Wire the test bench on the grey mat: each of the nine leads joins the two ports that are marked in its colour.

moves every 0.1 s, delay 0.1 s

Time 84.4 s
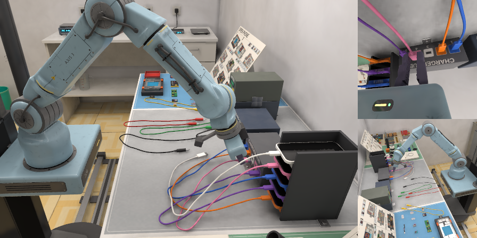C529 R547620408542591502495500600015e463522419

R506511500
R506507500
R506503501
R506501501
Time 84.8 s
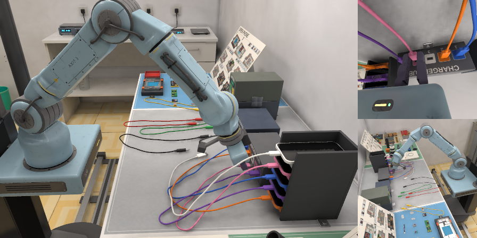C529 R550624408543590502495500600015e466526418

R506500500
R506500500
R507500500
R509500500
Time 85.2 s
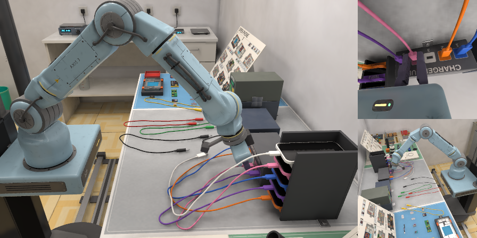C529 R552624408542591502496499600015e468527419

R511501500
R513501500
R516501501
hold
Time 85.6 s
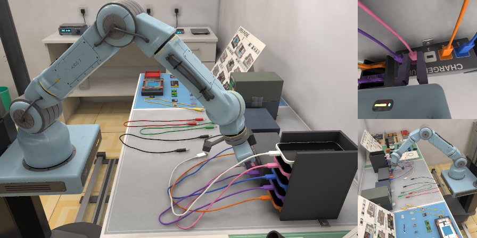C529 R553624408541591502496499600015e469528419

R510500500
R505500500
R500500500
R498500500
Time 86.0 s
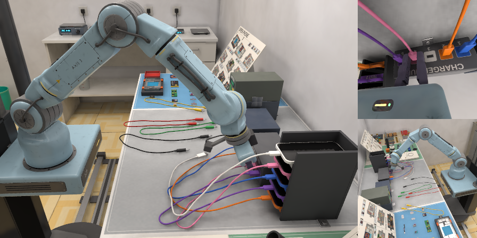C529 R553624408541591502496499600015e469529419

hold
hold
R500500500500500500500
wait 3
R500500500500500500510
R500500500500500500504
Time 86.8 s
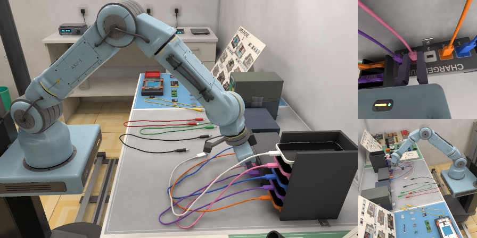C529 R553625408543590502496500600015e468528419

hold
hold
hold
hold
R493488501
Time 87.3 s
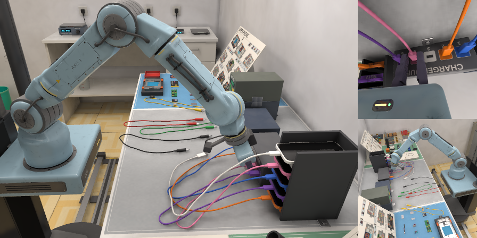C529 R553625408543590502496500600019e468528419

R485477503500499500500
R471478510500497500500
R462489518500494500503
R456497523500491500500
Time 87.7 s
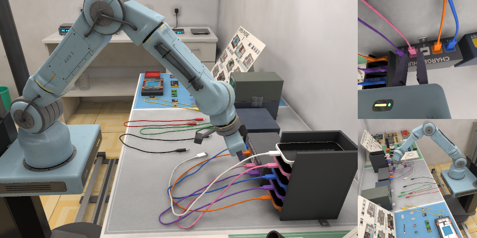C529 R542617412543590504491500600022e459518420

R455502524500489500500
R457507524500490500500
R457508525500491501500
R463507523500494501500
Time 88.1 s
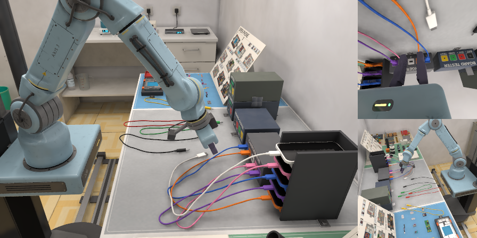C529 R523619423542590510477500597022e448511417

R470505519500497500500
R483503512
R494501504
hold
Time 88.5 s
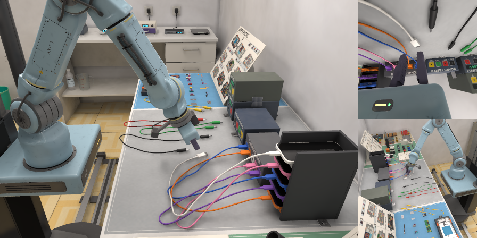C529 R515620428542590511474500597022e445509418

hold
hold
hold
R504507502500494500500
R508514504500488500500
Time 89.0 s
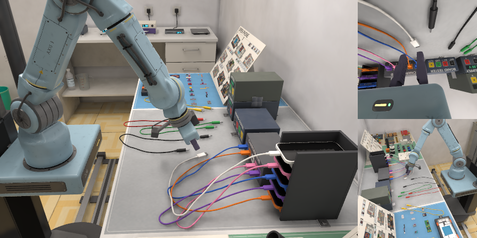C529 R515621429541590512471501596022e446510417

R509517503500488501500
R506516503500491500500
R504513502501495500500
R502509501
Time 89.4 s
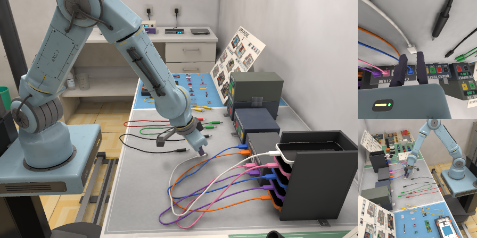C529 R518628430539591518458500591022e452515410

R501507501500500500500
R501507501
R501506500
R501505500
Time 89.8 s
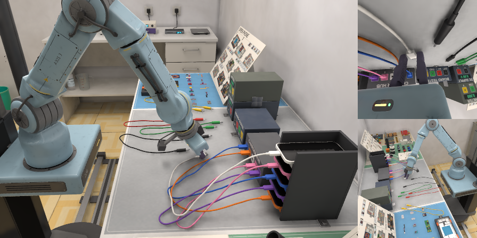C529 R519631430538591518458500591022e454517410

hold
hold
R500501500500500500490
R501501500500500500490
R501501500500500500481
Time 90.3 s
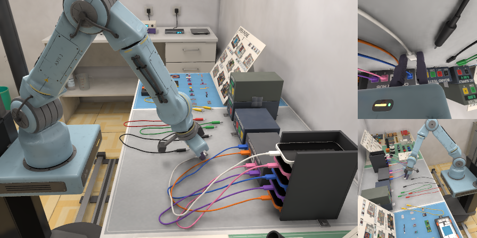C529 R519631430539590518458500591016e454518410

hold
R500501500
hold
hold
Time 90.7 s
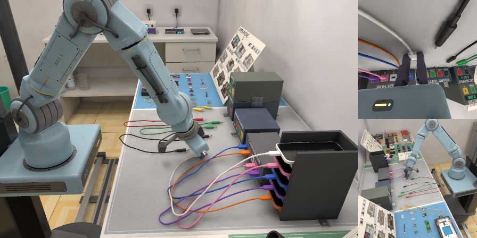C529 R519631430539590518458500591015e454518410

hold
R500489498
R503477495500501500500
R513473490500506500500
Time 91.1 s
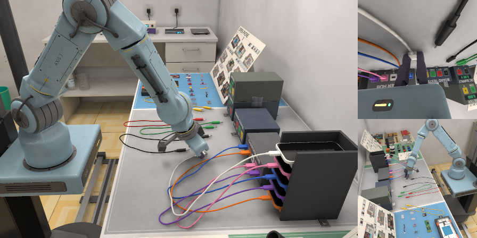C529 R519630430539590518458500591015e453517410

R525476485500511500500
R530482484500514500500
R530487485500516500500
R532491486500517500500
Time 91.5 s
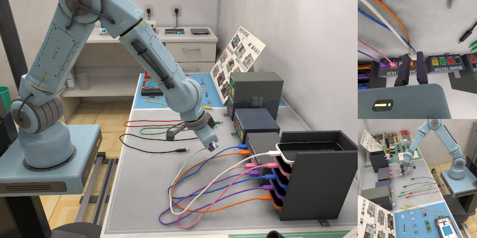C529 R528620424541590513471500596015e451513416

R532492486499516500500
R531493485499511500500
R528494486500506499500
R517497491500503499500
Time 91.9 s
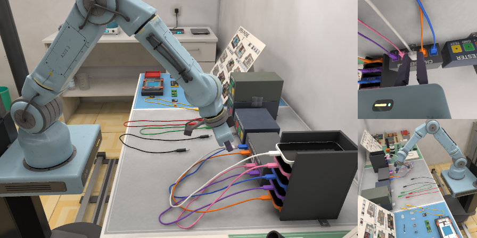C529 R541616418542591503492500600015e458517424

hold
hold
hold
hold
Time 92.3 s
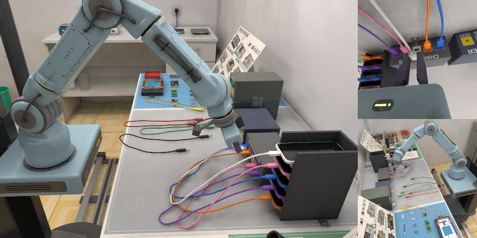C529 R546615416543590502495500600015e460519424

hold
R502506500
R503512500500500501500
R504516500
R504516500
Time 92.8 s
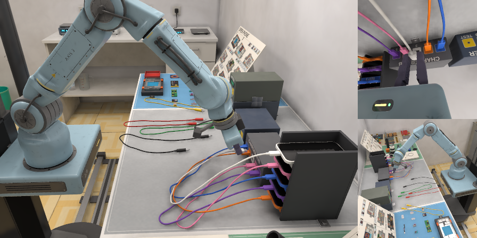C529 R546618416542591502495500600015e463521424

R505514500
R506511500
R506507501
R506504501
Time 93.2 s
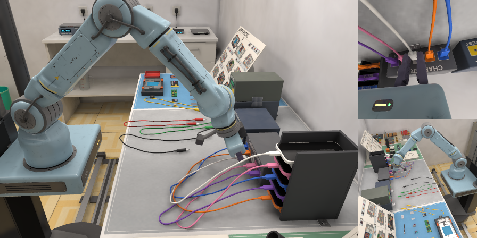C529 R549624416542591502495500600015e466524423

R506501500
R506500500
R507500500
R508500500
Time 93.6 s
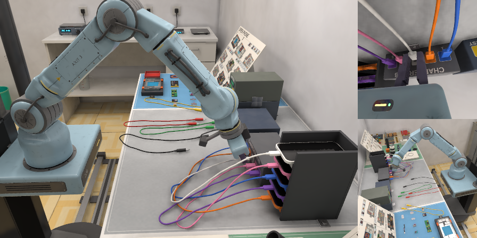C529 R551624416542591502495500600015e468526424

R509501500
R511501501
R513501501
R514501501
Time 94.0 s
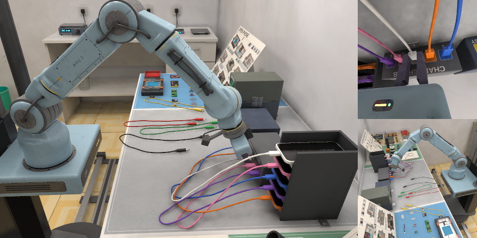C529 R553624416541591502496500600015e469527424

R511501500
R510501500
R505501500
R500501500
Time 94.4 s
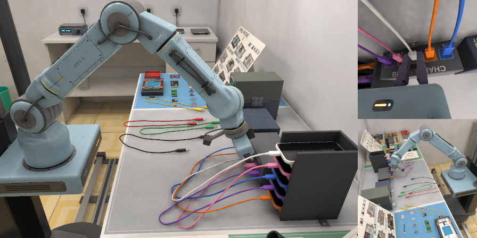C529 R554624416540591502496500600015e469528424

R498501500
hold
hold
R500500500500500500500
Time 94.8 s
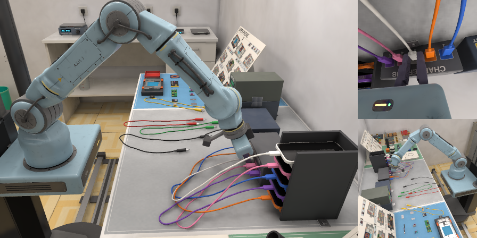C529 R554624416543590502495500600015e469527424

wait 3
R500500500500500500510
R500500500500500500504
hold
hold
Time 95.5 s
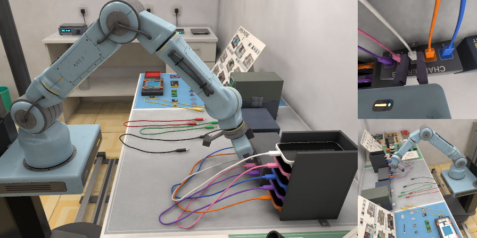C529 R554624416543590502495500600019e469527424

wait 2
R494489501
R488478504
R482477517
R479484531
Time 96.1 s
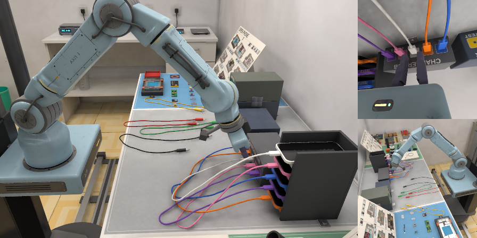C529 R549617419543590502495500600019e463521426

R479491540
R480497544
R482502543
R481503545
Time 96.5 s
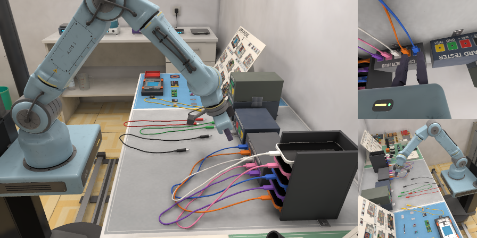C529 R541615435543590502495500600019e458516435

R481503544
R482503544
R482503544
R482504544
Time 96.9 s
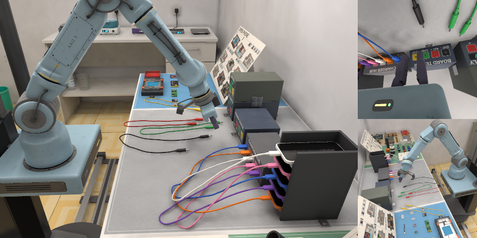C529 R532617455543590502495500600019e453514449

R482505544
R482504544
R481505544
R481505543
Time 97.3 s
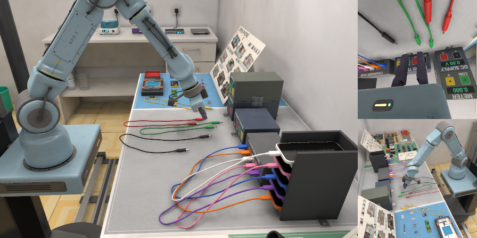C529 R523619476543590502495500600019e446514468

R484505537
R487504531
R493503518
R498501505
